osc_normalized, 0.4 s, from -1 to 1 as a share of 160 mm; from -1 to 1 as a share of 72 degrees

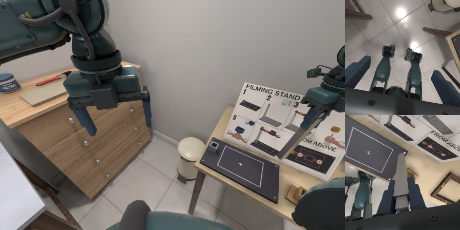R 313 -504 1045, -6 -3 -100, -5 -100 3, 19. L 349 45 1126, 0 0 -100, 0 -100 0, 110. Base. Camera 112 -19 1337, 75 -17 -64, -22 -97 0

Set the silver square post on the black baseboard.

[0.200, 0.204, 0.019, -0.004, -0.004, -0.229, 1.00, 0.000, 0.000, 0.000, 0.000, 0.000, 0.000, -1.00, 0.000, 0.000, 0.000]
